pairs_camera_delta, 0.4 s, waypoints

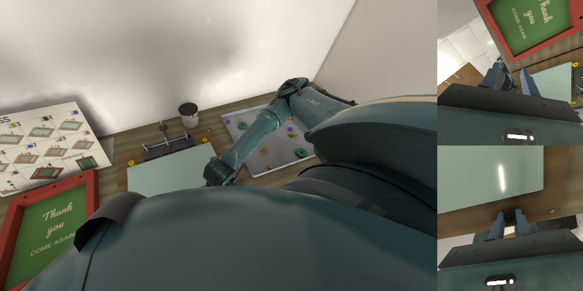R 0 193 520, -1 59 81, 92 -31 23, 24. L -449 200 253, 0 61 79, 25 -77 59, 45. Base. Head -31 53. Camera 1366, 0 -60 -80

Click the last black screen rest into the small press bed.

R: position x=+1 y=+9 z=+11 rotation rx=-0.2 ry=+0.5 rz=-0.4 grip=-24 | L: position x=-1 y=-1 z=+1 rotation rx=-0.1 ry=+0.0 rz=+0.0 | base forward=+0 left=+0 turn_left=+0.0
